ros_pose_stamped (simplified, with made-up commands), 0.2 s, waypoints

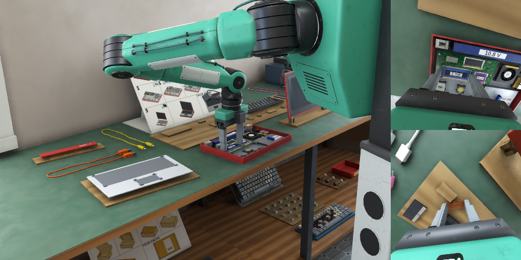R 753 -254 22, 1 0 -100, -97 25 -1, 43. L 412 189 29, 1 0 -100, 41 -91 0, 70. Base. Camera -861 807 582, 88 -34 -34, -37 -93 -3
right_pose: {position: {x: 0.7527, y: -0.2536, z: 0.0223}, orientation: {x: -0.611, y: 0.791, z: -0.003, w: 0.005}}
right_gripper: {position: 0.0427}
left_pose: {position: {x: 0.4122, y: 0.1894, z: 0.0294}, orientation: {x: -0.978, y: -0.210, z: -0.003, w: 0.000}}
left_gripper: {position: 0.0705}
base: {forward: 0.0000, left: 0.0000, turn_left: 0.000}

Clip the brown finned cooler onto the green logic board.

right_pose: {position: {x: 0.7524, y: -0.2539, z: 0.0224}, orientation: {x: -0.611, y: 0.791, z: -0.003, w: 0.005}}
right_gripper: {position: 0.0341}
left_pose: {position: {x: 0.4122, y: 0.1894, z: 0.0293}, orientation: {x: -0.978, y: -0.210, z: -0.004, w: -0.001}}
left_gripper: {position: 0.0027}
base: {forward: 0.0000, left: 0.0003, turn_left: 0.000}
